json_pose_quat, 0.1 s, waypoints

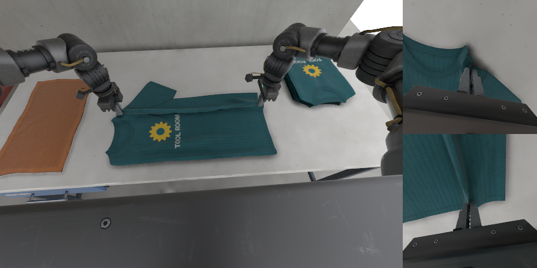R 572 -306 846, 0 0 -100, 100 -1 0, 4. L 570 319 846, -1 0 -100, 100 -1 -1, 5. Base. Camera 115 -5 1441, 47 -4 -88, -7 -100 0
{"right": {"position": [0.572, -0.306, 0.846], "rotation": [0.001, -0.712, -0.702, 0.001], "gripper": 0.004}, "left": {"position": [0.570, 0.319, 0.846], "rotation": [0.002, -0.711, -0.703, 0.001], "gripper": 0.005}, "base": [0.000, 0.000, 0.000]}

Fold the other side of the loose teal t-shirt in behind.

{"right": {"position": [0.564, -0.306, 0.857], "rotation": [0.003, -0.710, -0.704, 0.003], "gripper": 0.006}, "left": {"position": [0.563, 0.319, 0.857], "rotation": [0.002, -0.709, -0.705, 0.000], "gripper": 0.006}, "base": [0.000, 0.000, 0.001]}
